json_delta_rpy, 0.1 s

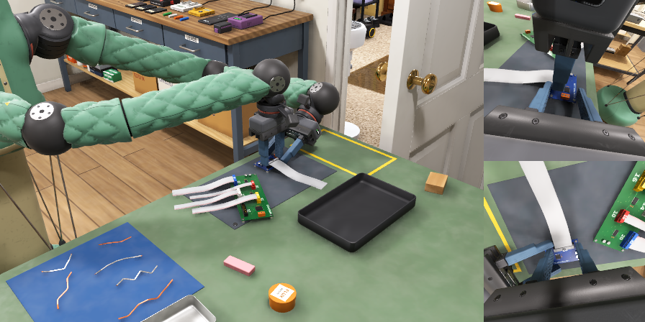R 832 408 32, 0 0 -100, -2 -100 0, 43. L 820 439 19, -1 -89 -46, -100 2 -1, 49. Camera 1585 -418 670, -62 60 -50, 71 70 -4

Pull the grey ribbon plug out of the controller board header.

{"right": {"position": {"x": -0.1, "y": -0.5, "z": -0.5}}, "left": {"position": {"x": 0.0, "y": -0.1, "z": 0.0}, "grip": 0.36}}
